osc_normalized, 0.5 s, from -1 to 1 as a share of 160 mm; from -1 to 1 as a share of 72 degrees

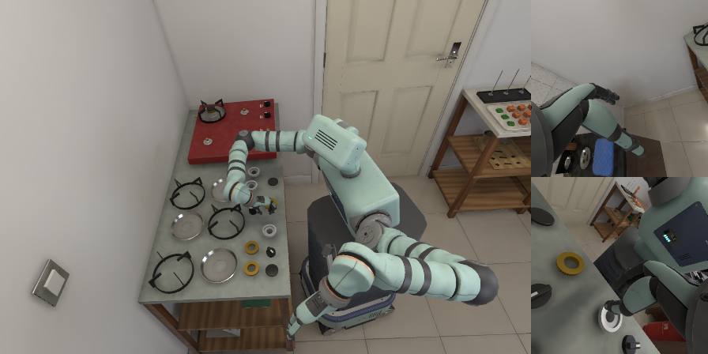R 380 -108 95, 0 0 -100, -100 7 0, 25, tips 13 21 105, 18 58 106, 3 59 105. L 400 427 385, 0 0 -100, -97 -26 0, 81, tips 13 10 103, 18 -89 104, 3 -90 105. Base. Camera 489 643 1118, -12 -67 -73, -96 27 -9

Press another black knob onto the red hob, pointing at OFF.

[0.098, 0.655, -0.113, -0.001, 0.002, 0.268, 0.37, 0.000, 0.000, 0.000, 0.000, 0.000, 0.000, 0.000, 0.000, 0.000, 0.000, 0.005, -0.002, -0.002, 0.001, 0.000, -1.00, 0.000, 0.000, 0.000, 0.000, 0.000, 0.000, 0.000, 0.000, 0.000, 0.000, 0.000, 0.000]
